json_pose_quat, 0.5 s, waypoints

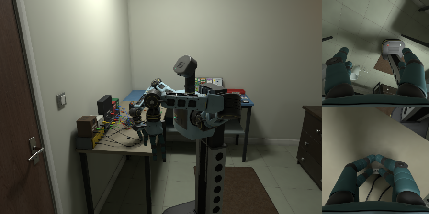R 262 -385 821, -24 0 -97, -2 100 0, 0, tips 19 -6 130, 19 7 130, -19 15 131, -19 -13 131. L 415 358 1130, 0 0 -100, -1 -100 0, 112, tips 19 66 131, 19 -66 131, -19 -66 131, -19 66 131. Base. Camera 678 1172 1600, -32 -89 -31, -94 35 -1
{"right": {"position": [0.262, -0.385, 0.821], "rotation": [0.121, 0.009, -0.993, 0.000], "gripper": 0.000, "thumb": [0.019, -0.006, 0.130], "index": [0.019, 0.007, 0.130], "middle": [-0.019, 0.015, 0.131], "ring": [-0.019, -0.013, 0.131]}, "left": {"position": [0.415, 0.358, 1.130], "rotation": [0.001, -1.000, 0.005, -0.001], "gripper": 0.112, "thumb": [0.019, 0.066, 0.131], "index": [0.019, -0.066, 0.131], "middle": [-0.019, -0.066, 0.131], "ring": [-0.019, 0.066, 0.131]}, "base": [0.000, 0.000, 0.000]}

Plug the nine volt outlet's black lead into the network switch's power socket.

{"right": {"position": [0.234, -0.385, 0.821], "rotation": [0.120, 0.084, -0.989, 0.008], "thumb": [0.019, -0.005, 0.130], "index": [0.019, 0.004, 0.129], "middle": [-0.019, 0.010, 0.129], "ring": [-0.019, -0.009, 0.130]}}
